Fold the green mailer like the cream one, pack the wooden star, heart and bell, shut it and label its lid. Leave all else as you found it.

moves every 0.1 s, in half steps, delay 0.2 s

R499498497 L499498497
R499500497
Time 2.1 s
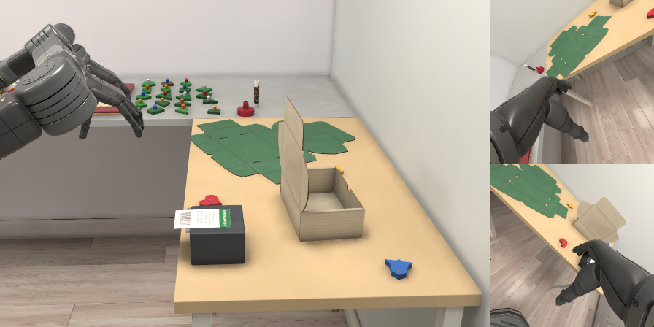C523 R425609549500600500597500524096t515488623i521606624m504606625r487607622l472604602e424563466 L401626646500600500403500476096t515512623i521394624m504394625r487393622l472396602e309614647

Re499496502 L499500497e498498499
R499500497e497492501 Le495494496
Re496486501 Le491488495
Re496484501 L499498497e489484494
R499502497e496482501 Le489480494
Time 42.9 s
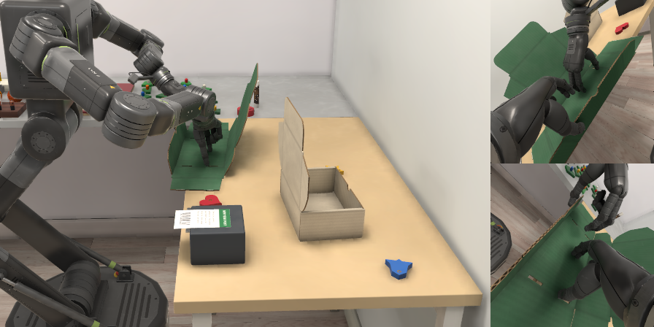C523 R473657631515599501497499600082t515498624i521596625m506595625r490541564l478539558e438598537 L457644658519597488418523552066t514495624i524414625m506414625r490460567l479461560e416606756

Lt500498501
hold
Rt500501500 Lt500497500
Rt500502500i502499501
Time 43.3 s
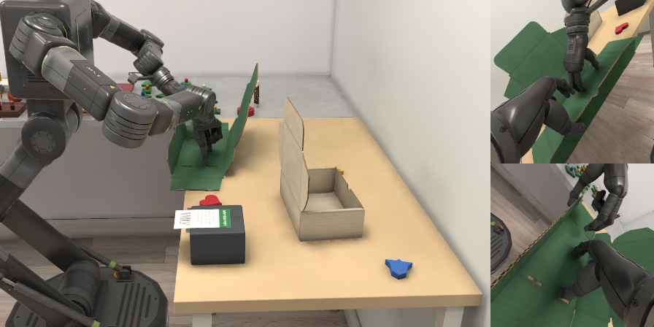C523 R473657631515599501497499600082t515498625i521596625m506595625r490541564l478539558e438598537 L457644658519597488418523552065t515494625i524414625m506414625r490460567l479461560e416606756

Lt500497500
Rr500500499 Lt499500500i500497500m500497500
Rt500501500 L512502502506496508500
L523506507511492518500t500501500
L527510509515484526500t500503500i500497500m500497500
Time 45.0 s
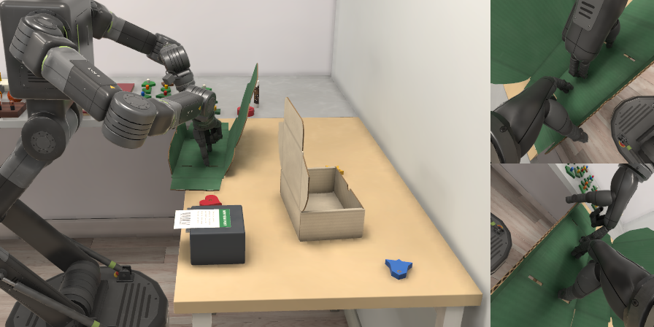C523 R473657631515599501497499600082t515498624i521596625m506595625r490541564l478539558e438598537 L460651660471595506407470521096t514513623i524399625m506399625r490460567l479461560e433606740

L501518498501500504500t502498500
Rr500500501 L500518500501500504500t503496501
Lt500495501
Lt499494502m501497501
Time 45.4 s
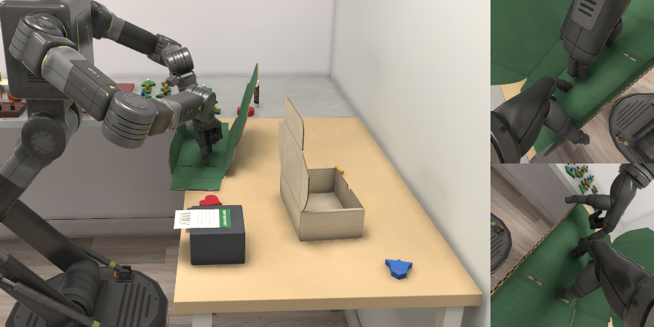C523 R473657631515599501497499600082t515499625i521596625m506595625r490541565l479539559e438598537 L461652660468594507408467520096t516515621i524394624m506396625r490460567l479461560e434606738

Lt499493502m501496501
Lt499494502
Lt502495501m501495500
Lt505497500m501495500
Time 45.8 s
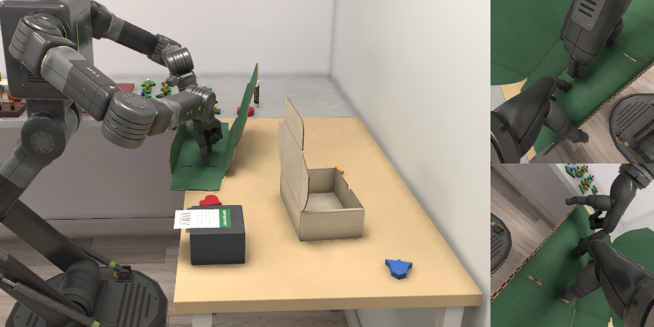C523 R473657631515599501497499600082t515499624i521596625m506595625r490541565l479539559e438598537 L461652660468595507408468520096t514512622i524394624m506396625r490460567l479461560e434606738

Lm501494500
hold
Lt501500500m501493500
R497508495 Lm501492500
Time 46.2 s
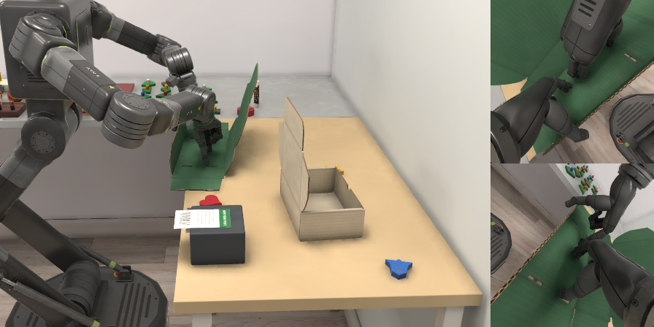C523 R473657631515599501497499600082t515499624i521596625m506595625r490541565l479539559e438598537 L461652660469595507407468520096t518509622i524394624m506396625r490460567l479461560e434606738

R497484495
R493466483499506502500 Lt500499500m501491500
R484454459504520501500t500498500m500501500r500499501
R470462429508534502500t499504500i501495500m500495500 Lt499499500m501489500
R455472412511538506500t499510500i501489500m500489500
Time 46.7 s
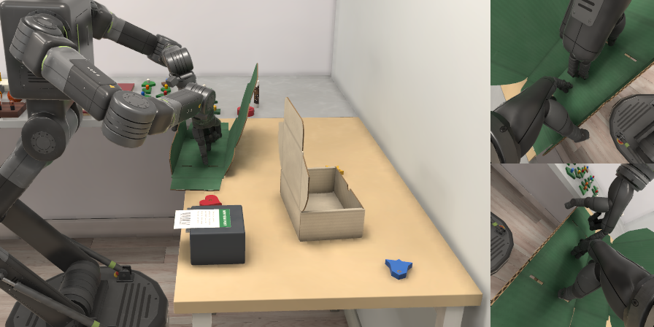C523 R472653629514599501499500600082t516499625i523596625m506595625r490541565l479539559e436595533 L461652660469595507407468520096t518509622i524394624m506397625r490460567l479461560e434606738

R447484409516536509500t500511500i500488500m500488500 Lm501488499
R438498413519534512500t500510500i500490500m500494500 Lm502488499
R440508426521532513500t500503500m500495500 Lm502487498
R448510447518534510500t500502500
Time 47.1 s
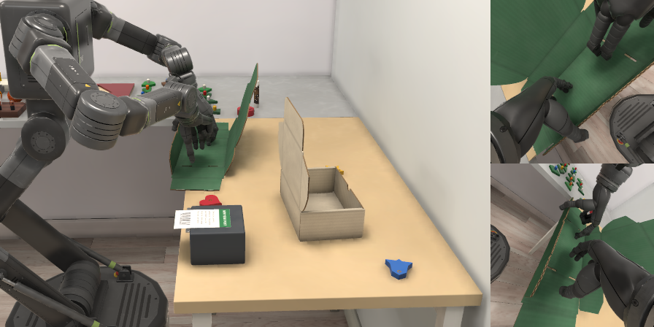C523 R465649615512599504520493598064t515507625i524586625m506585625r490540566l479539559e423592520 L461652660469595507407468520096t517508622i524394624m506397626r490460567l479461560e434606738

R462506469515536505500t500499500m500499500 Lm502486498
R473500487510538501500t500508499i499495500m500497499r500501498l500500499
R483494494506538500500t500502500i500499500m500499500r500501500l500500501 Lt499500500m503486498
R489492503505540497500t500505500i500498500m500497500r500500499l500501500
